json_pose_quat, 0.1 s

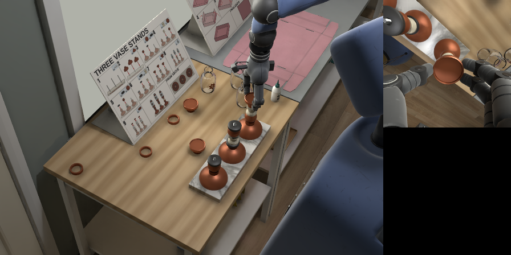R 606 -311 184, 1 0 -100, 81 -59 1, 48, tips 0 -35 176, 15 35 178, -15 35 178. Base. Camera -178 660 1399, 50 -45 -74, -66 -75 1
{"arm": {"position": [0.606, -0.311, 0.184], "rotation": [0.004, 0.890, 0.455, 0.005], "gripper": 0.048, "thumb": [0.000, -0.035, 0.176], "index": [0.015, 0.035, 0.178], "middle": [-0.015, 0.035, 0.178]}, "base": [0.000, 0.000, 0.000]}

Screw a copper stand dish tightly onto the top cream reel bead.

{"arm": {"position": [0.606, -0.310, 0.183], "rotation": [0.004, 0.913, 0.408, 0.004], "gripper": 0.033, "thumb": [0.000, -0.027, 0.175], "index": [0.015, 0.028, 0.177], "middle": [-0.015, 0.029, 0.176]}}
